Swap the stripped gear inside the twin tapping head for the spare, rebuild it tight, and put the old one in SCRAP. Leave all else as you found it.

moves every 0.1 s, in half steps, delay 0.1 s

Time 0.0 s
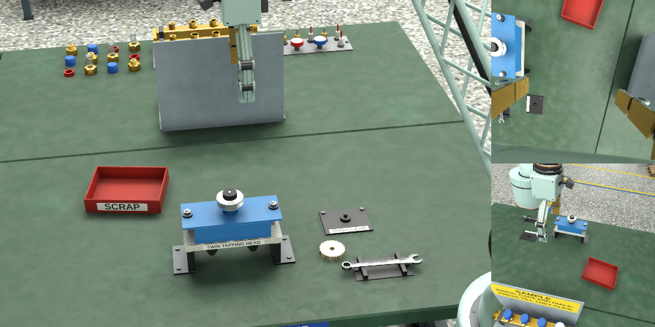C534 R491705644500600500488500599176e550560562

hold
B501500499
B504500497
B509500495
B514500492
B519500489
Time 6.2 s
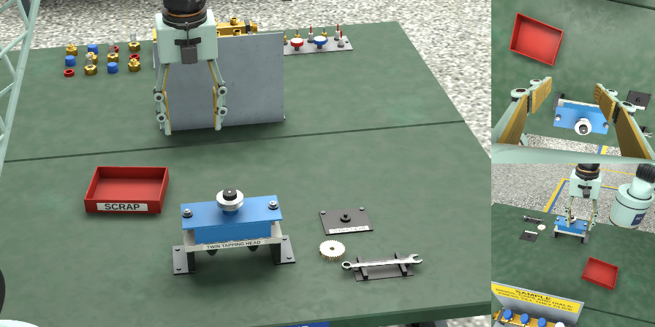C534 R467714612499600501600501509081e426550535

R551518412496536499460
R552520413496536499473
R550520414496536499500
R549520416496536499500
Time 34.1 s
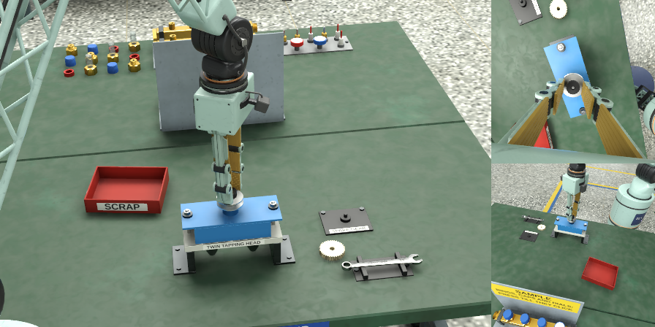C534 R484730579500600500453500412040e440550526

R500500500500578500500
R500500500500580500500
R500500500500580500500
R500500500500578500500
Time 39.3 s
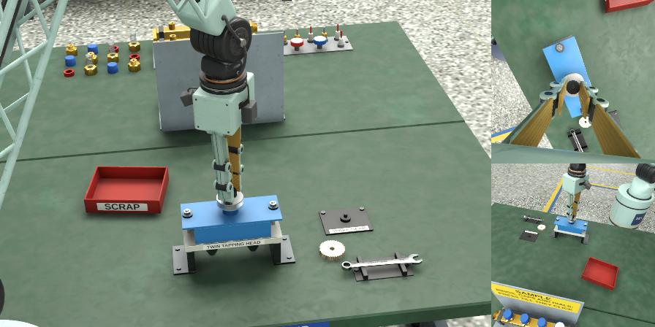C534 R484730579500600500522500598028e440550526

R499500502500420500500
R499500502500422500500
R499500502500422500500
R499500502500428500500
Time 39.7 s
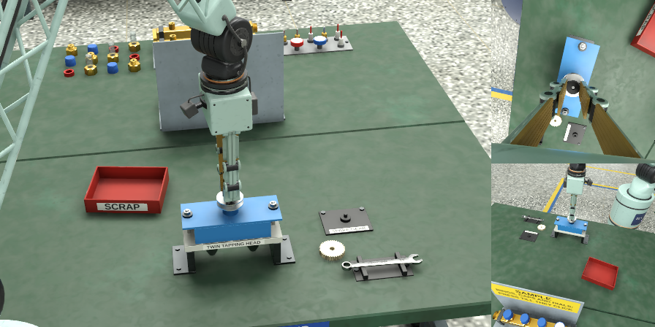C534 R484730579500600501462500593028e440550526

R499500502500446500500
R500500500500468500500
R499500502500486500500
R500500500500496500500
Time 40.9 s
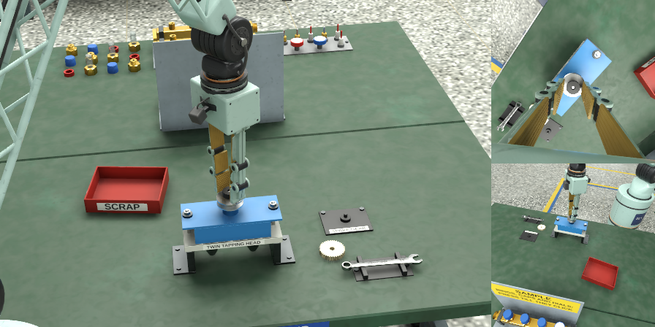C534 R484730580500600500441500581040e440550526

R500500500500572500500
R500500500500580500500
R500500500500580500500
R500500500500580500500
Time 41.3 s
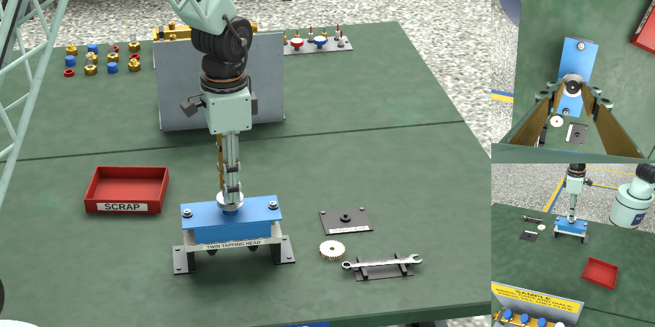C534 R484730580500600500495500600040e440550526

R500500500500580500500
R500500500500578500500
R500500500500578500500
R500500500500580500500
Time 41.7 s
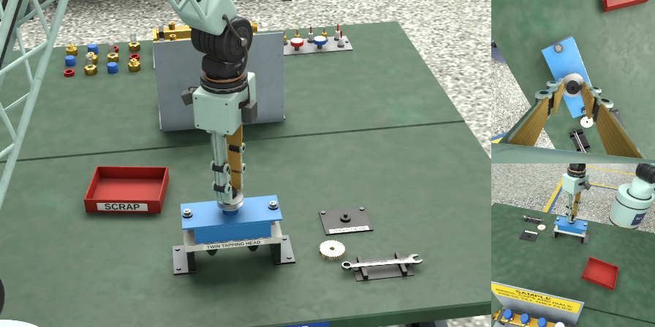C534 R484730580500600500553500585040e440550526

R500500500500580500500
R498500499500580500500
R498500499500580500500
R500500500500580500500
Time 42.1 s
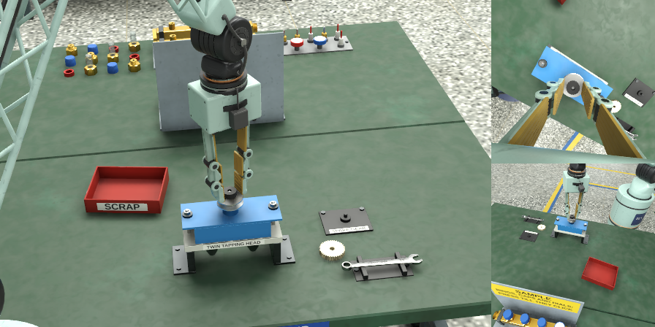C534 R484730580500600500592500539040e440550526

R500500500500580500500
R500500500500578500500
R500500500500578500500
R500500500500580500500
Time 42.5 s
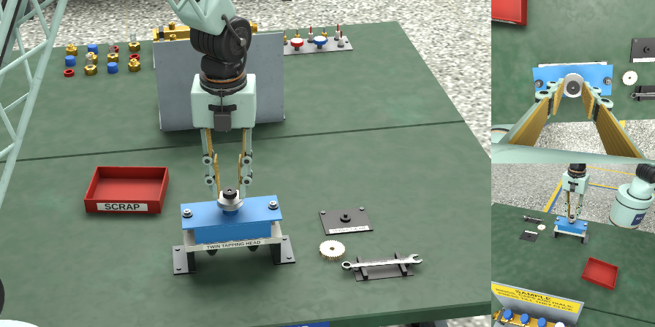C534 R484730580500600500598500479040e440550526

R500500500500580500500
R500500500500580500500
R500500500500578500500
R500500500500580500500
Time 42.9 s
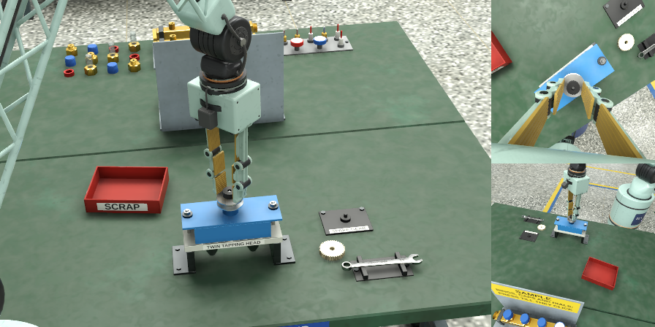C534 R484730580500600500568500427040e440550526

R500500500500580500500
R500500500500578500500
R500500500500578500500
R500500500500580500500
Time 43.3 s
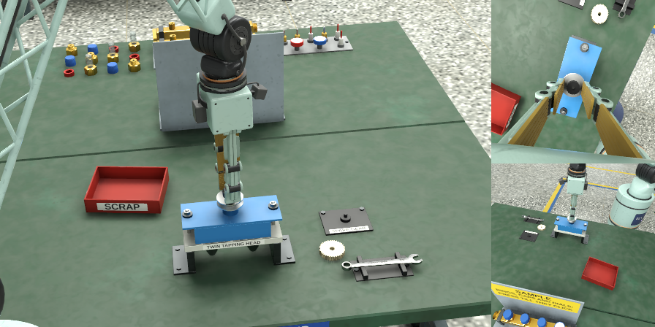C534 R484730580500600500514500401040e440550526

R500500500500580500500
R500500500500578500500
R500500500502580501500
R500500500502580501500
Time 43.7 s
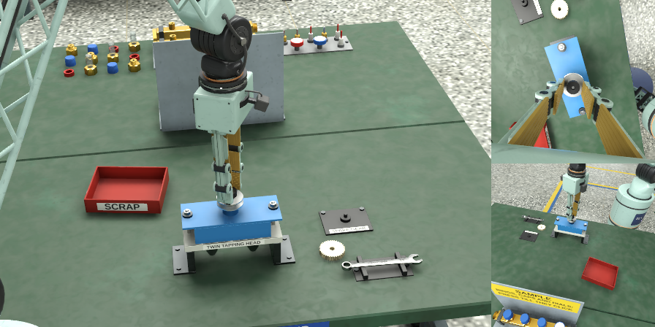C534 R484730580500600500454500411040e440550526

R500500500500580500500
R500500500500580500500
R500500500500578500500
R500500500500578500500
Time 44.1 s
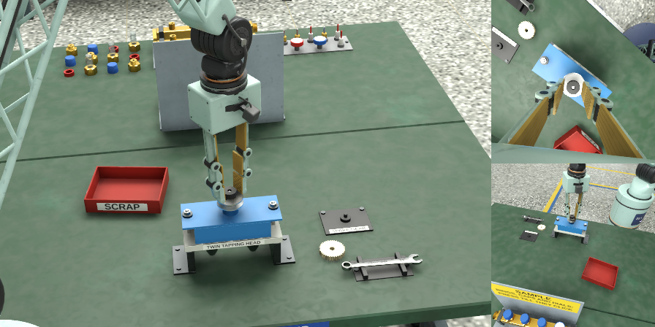C534 R484730579500600500412500453040e440550526

R500500500500580500500
R500500500500580500500
R500500500500580500500
R500500500500568500500
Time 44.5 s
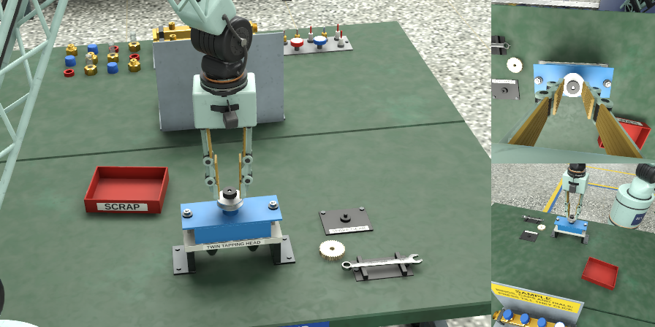C534 R484730580500600500401500512040e440550526

R500500500500550500500
R500500500500530500500
hold
hold
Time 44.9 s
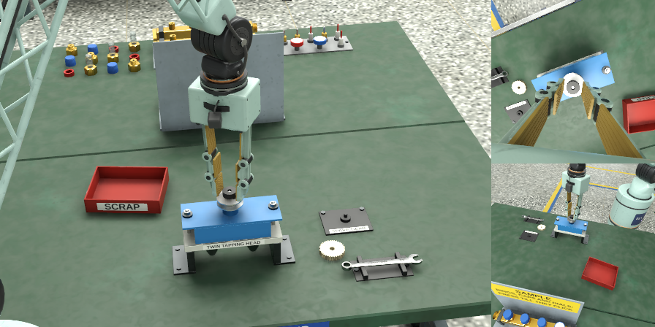C534 R484730580500600500407500537040e440550526

R500500500500498500460
hold
R500500500500500500500
hold
hold
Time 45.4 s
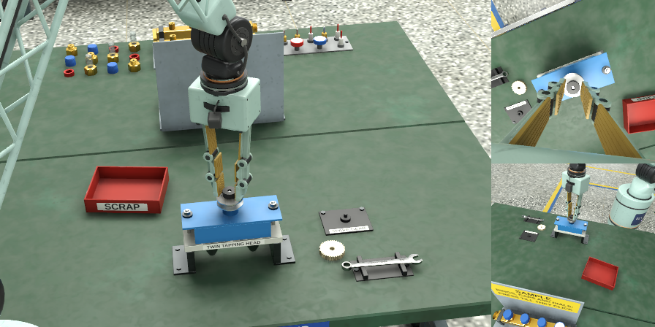C534 R484730580500600500407500537029e440550526

hold
hold
R500500500500478500500
R500500500500444500500
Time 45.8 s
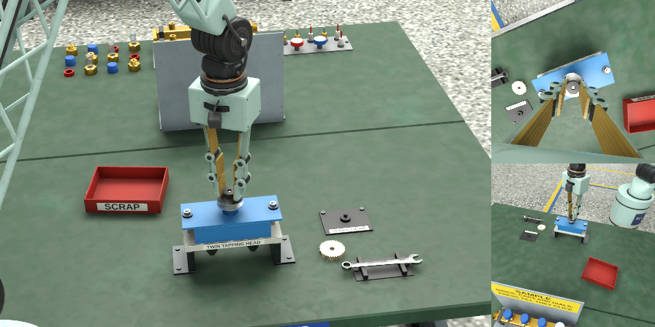C534 R484730580500600500406500535028e440550526

R500500500500424500500
R500500500500420500500
R500500500500418500500
R500500500500418500500
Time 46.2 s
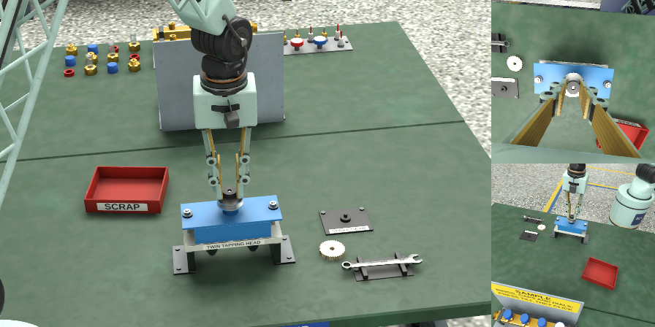C534 R484730580500600500402500479028e440550526

R500500500500420500500
R500500500500420500500
R500500500500418500500
R500500500500418500500
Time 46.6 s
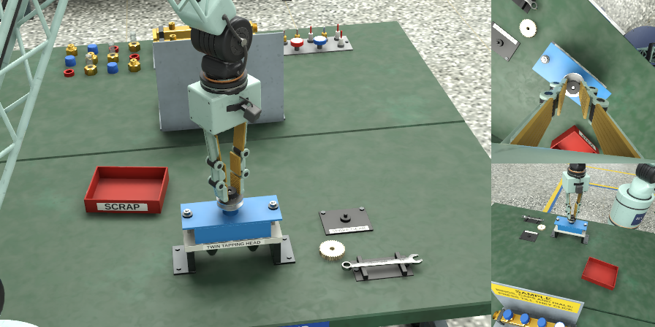C534 R484730579500600500433500426028e440550526

R500500500500418500500
R500500500500418500500
R500500500500418500500
R500500500500420500500
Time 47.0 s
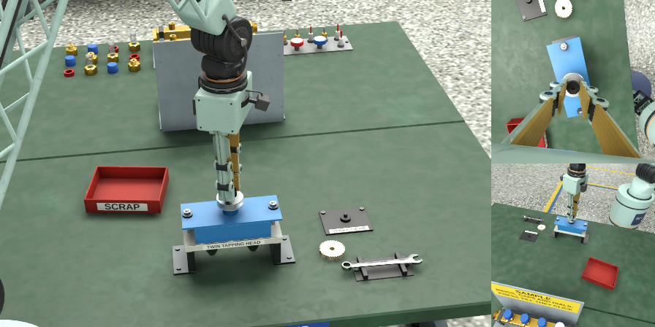C534 R484730579500600500489500401028e440550526

R502500501500420500500
R502500501500418500500
R500500500500418500500
R499500502500418500500
